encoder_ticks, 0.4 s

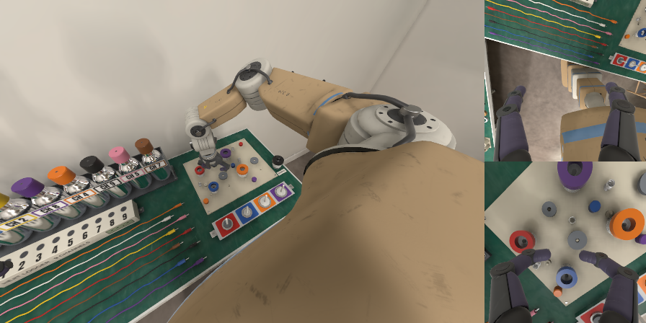R joints 85 26 -119 79 -63 -11 -65, 446 -314 72, 13 -18 -97, -86 -51 -1, 41, tips 0 -29 130, 0 28 131. L joints 141 25 -98 115 -84 48 -91, 294 183 448, 0 0 -100, 0 -100 0, 126, tips 0 75 146, 0 -74 147. Torso joints 557. Base. Head -49 51. Camera 68 -58 665, 41 -48 -77, -76 -65 0
3020,2343,693,2949,1333,1920,1304,41,0,-29,130,0,28,131,3658,2336,936,3355,1096,2588,1014,126,0,75,146,0,-74,147,557,0,0,2048,1487,2624

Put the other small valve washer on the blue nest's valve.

2967,2263,625,2650,1442,2001,1071,41,0,-29,130,0,29,131,3658,2336,936,3355,1096,2589,1014,126,0,75,146,0,-74,147,557,0,0,2048,1487,2623
